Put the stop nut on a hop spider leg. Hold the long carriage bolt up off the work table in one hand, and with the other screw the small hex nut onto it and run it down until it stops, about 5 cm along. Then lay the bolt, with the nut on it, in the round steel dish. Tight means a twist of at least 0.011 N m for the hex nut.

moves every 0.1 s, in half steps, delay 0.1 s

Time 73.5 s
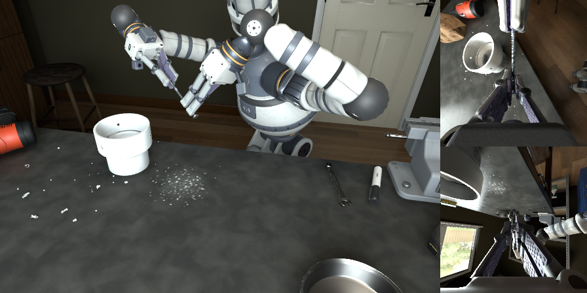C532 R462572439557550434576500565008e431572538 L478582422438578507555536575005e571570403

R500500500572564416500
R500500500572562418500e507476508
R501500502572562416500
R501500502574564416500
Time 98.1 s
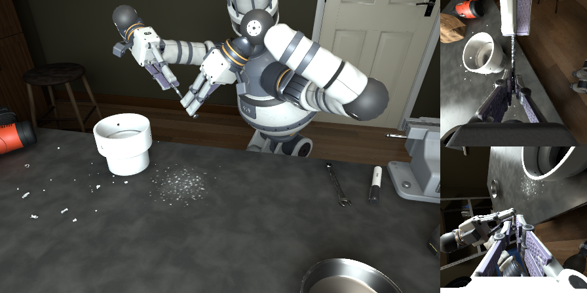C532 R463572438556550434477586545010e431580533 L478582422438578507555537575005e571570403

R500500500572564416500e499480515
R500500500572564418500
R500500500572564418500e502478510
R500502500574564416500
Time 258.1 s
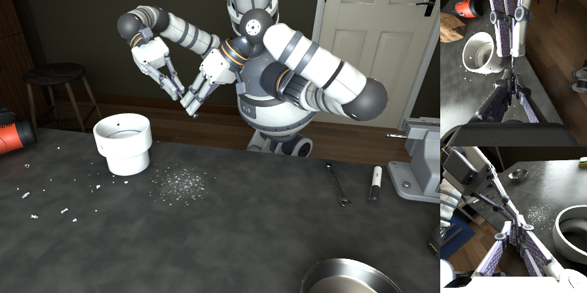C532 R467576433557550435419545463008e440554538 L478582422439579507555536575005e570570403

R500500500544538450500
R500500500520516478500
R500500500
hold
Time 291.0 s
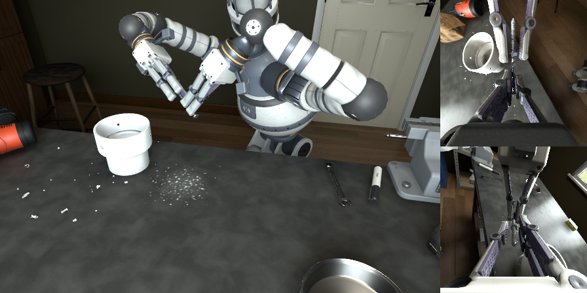C532 R468577432557550434460447425021e436560537 L478582422439579507555536575005e570570403

R500502500428436584500
R499500498428438584500
R499500498428438584500e491532488
R500500500428436584500
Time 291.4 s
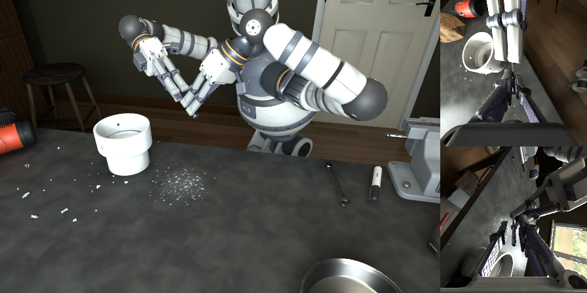C532 R468577432556550434540414469021e433568535 L478582422439579507555536575005e570570403

R500500500428436584500
R499498498428436584500e496528489
R499500498428438584500
R499500498428438584500
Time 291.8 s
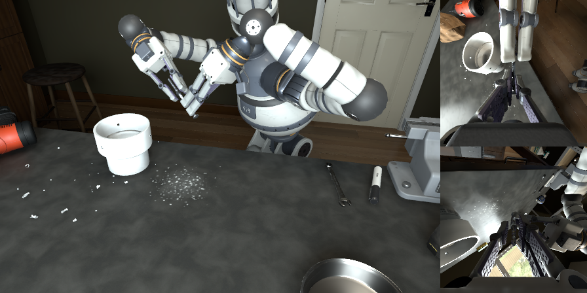C532 R468577432557550434581452534021e432574532 L478582422439579507555536575005e570570403

R502498499428436584500e500528487
R502500499428436584500
R500500500428436584500
R500498500426436584500
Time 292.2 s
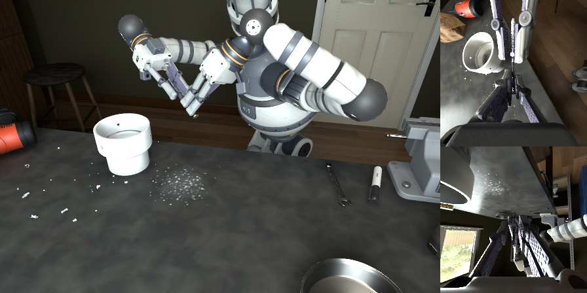C532 R468577432557550435563525574021e432579530 L478582422439579507555536575005e570570403

R500498500426436584500e502522489
R502500499426436584500
R502500499428436584500
R502502499428436584500e503518490
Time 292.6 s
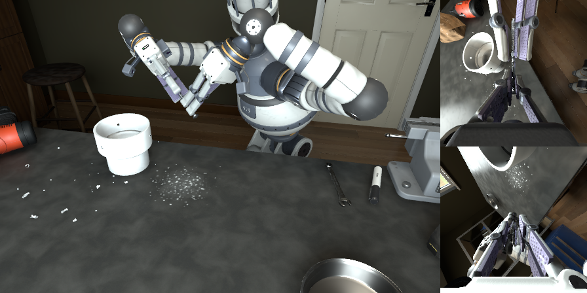C532 R468577432557550435497581559021e433583528 L478582422439579507555536575005e570570403

R500500500428438584480
R500502500428438584500e503520490
R501500502438444574500
R502500499483486519500
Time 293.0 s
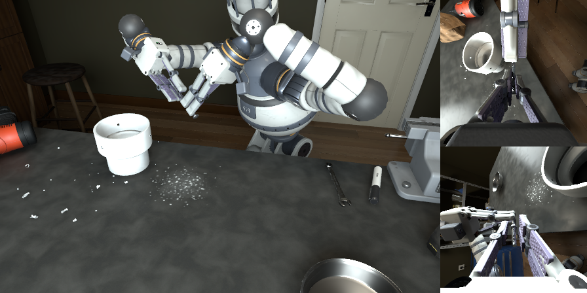C532 R468577432557550435436577504021e433586526 L478582422439579507555536575005e570570403

R500500500534530460500e499494503
R500498500566558423500
R498500501572564416500
R497500499572564416500e497488510
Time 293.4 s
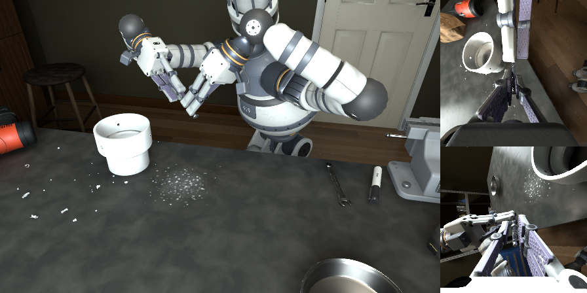C532 R468577432557550434477586546009e433583527 L478582422439579507555536575005e570570403

R497500499572562416500
R497500499572562416500
R498500501574564416500e498480511
R500500500572564416500
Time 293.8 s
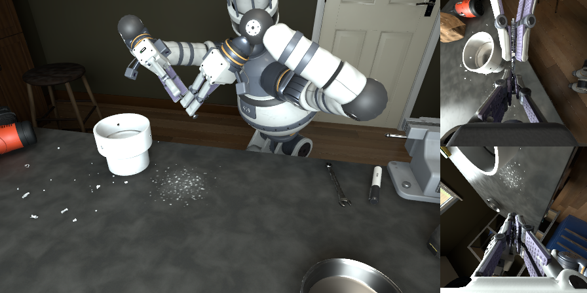C532 R468577432557550435547546576008e433580529 L478582422439579507555536575005e570570403

R500500500574564416500
R500500500572562416500e500478511
R500500500574564416500
R501502502572564416500e499482509
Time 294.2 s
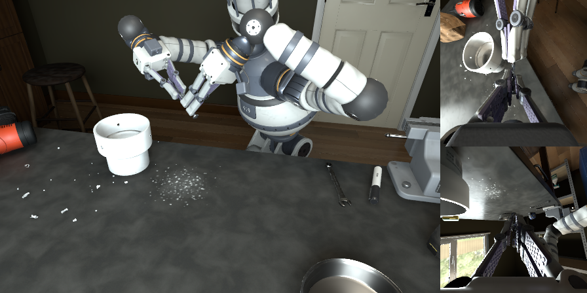C532 R468577432557549434582471550008e432576532 L478582422439579507555536575005e570570403

R501500502572564416500
R501500502572562416500
R501498502574562416500
R500500500572562416500
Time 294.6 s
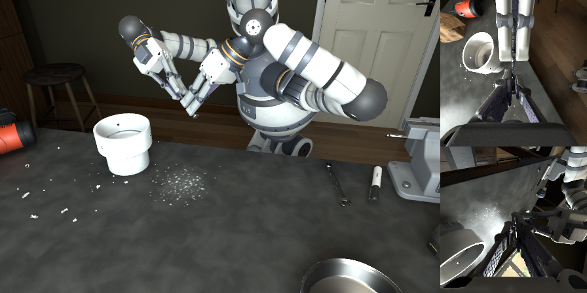C532 R468578432557549434556418487008e433571534 L478582422439579507555536575005e570570403

R500500500572564416500e506472511
R500500500572564418500
R500498500572562418500
R500500500574564416500e511472507
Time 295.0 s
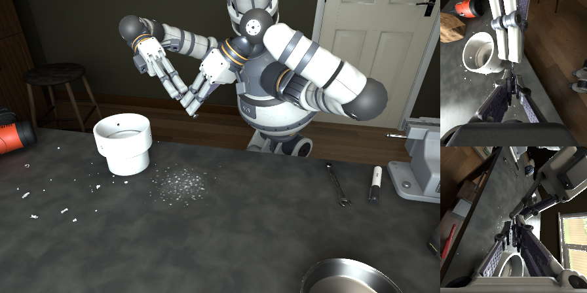C532 R468578432557550434498421439008e434566535 L478582422439579507555536575005e570570403

R500498500574566416500
R500498500572564416500
R500498500572564416500
R500498500572564416500
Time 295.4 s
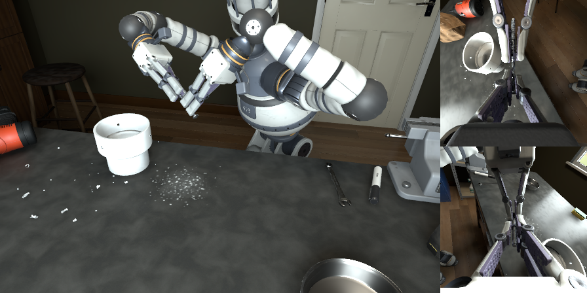C532 R468577432557550434430488430008e438558537 L478582422439579507555536575005e570570403

R500498500572564418512e518470502
R500498500574564416500
R500500500569560421500
R499500498545540449500
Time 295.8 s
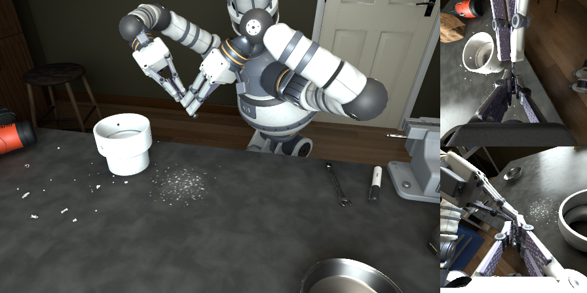C532 R468577432557550435422559477008e442552537 L478582422439579507555536575005e570570403

R500500500518516480500
R500500500
hold
hold
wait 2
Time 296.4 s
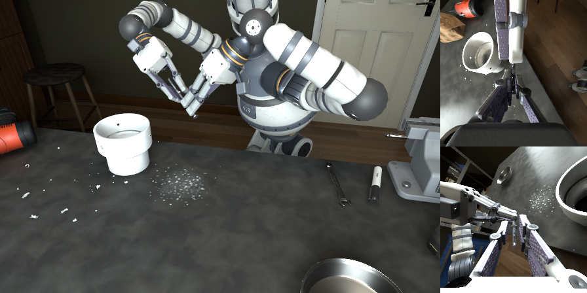C532 R468577432557550435427567488020e443551537 L478582422439579507555536575005e570570403

R500500500471476532500
R501500502442452564500
R499502503430438581500e475534503
R498502501426436584500
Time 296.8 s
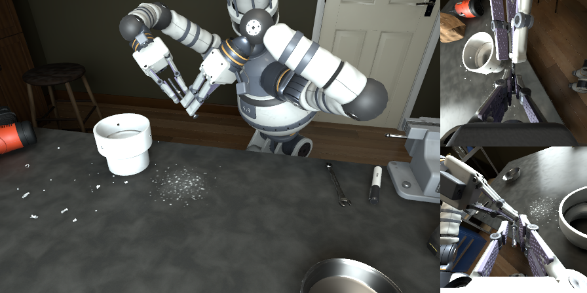C532 R469577432557550434418529451020e440554537 L478582422439579507555536575005e570570403

R498502501426436584500
R500500500428436584500
R500500500428436584500e483538494
R500500500428438584500
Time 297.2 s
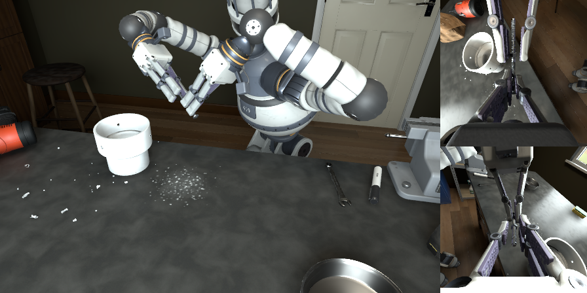C532 R468577432557550435453455424020e436561536 L478582422439579507555536575005e570570403

R497502499426436584500
R500500500428436584500
R499500498428436582500
R499500498428436584500e492534490
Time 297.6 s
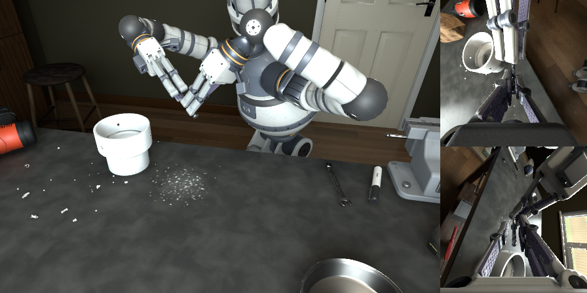C532 R468577432557550434522414454020e434567535 L478582422439579507555536575005e570570403

R499502498426436584500
R500500500428438584500
R500500500428436584500e495528487
R500498500428438584500
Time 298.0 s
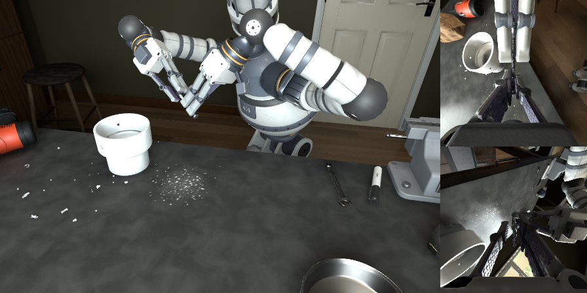C532 R468577432557550435576437518020e433573533 L478582422439579507555536575005e570570403

R499500498428436584500
R502498499428436584500
R502500499428436584500e500528489
R502500499428438584500
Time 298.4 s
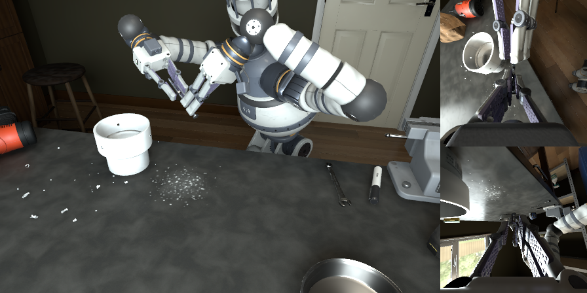C532 R468577432557550435572507569020e433578530 L478582422439579507555536575005e570570403

R499500498428438582500
R500500500428436584500e502522489
R502500499428436584500
R502500499426436584500
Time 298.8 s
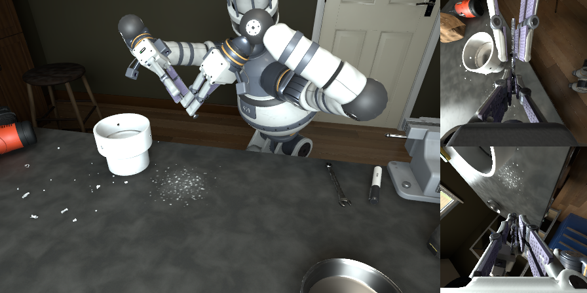C532 R468577432557550435516571568020e433582528 L478582422439579507555536575005e570570403

R502500499426436584500e502518493
R500500500428438584480
R501500502428436584500e503518490
R501500502438444574500
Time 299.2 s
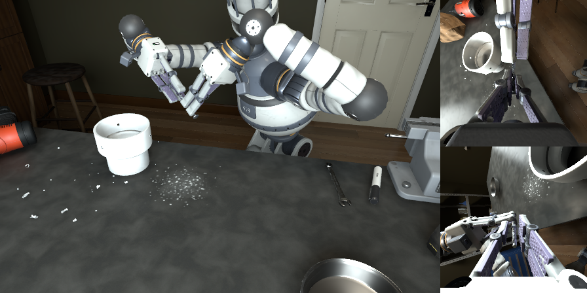C532 R468577432556550434447583518020e433585526 L478582422439579507555536575005e570570403

R500500500483486519500
R499498498534530460500e501496502
R499500498564556425500
R499500498572564416500
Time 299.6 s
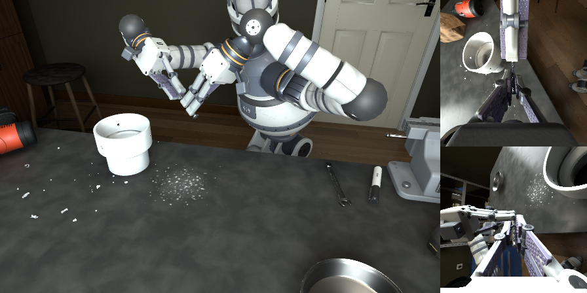C532 R468577432557550435460586531008e433585526 L478582422439579507555536575005e570570403

R500502500574566416500e496486512
R500500500572564416500
R500500500572562416500
R497500499572562416500
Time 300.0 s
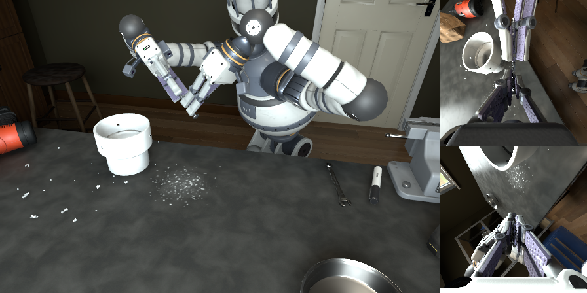C532 R468577432557550434531561573008e433582528 L478582422439579507555536575005e570570403

R498500501574564416500e499482509
R500500500572564416500
R500502500574564416500
R500502500574564416500e500476513
